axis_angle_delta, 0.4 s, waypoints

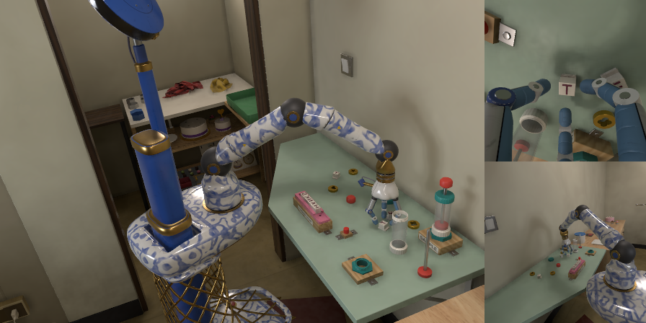R 421 -449 41, -11 -7 -99, 91 -40 -7, 44, tips 0 -30 147, 26 15 147, -26 15 146. Camera -607 -1179 980, 48 74 -47, 79 -60 -13

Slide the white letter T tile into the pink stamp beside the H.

position: -0.6 -0.1 1.6; rotation: 0.07 -0.23 -0.97 19.3; gripper: 4.4; thumb: 0.0 0.0 0.0; index: 0.1 0.1 0.0; middle: 0.0 0.0 0.1
